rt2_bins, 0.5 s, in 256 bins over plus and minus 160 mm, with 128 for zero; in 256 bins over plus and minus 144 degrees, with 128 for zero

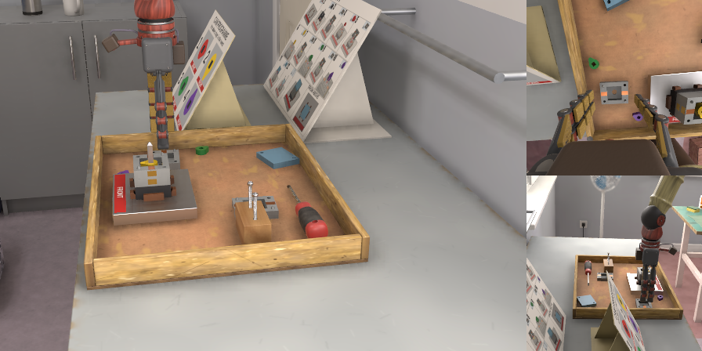R 496 356 70, 0 0 -100, 9 -100 0, 82. Base. Camera 616 -842 494, 5 92 -40, 100 -5 0

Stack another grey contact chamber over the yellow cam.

0 128 128 105 128 128 128 96 128 128 128
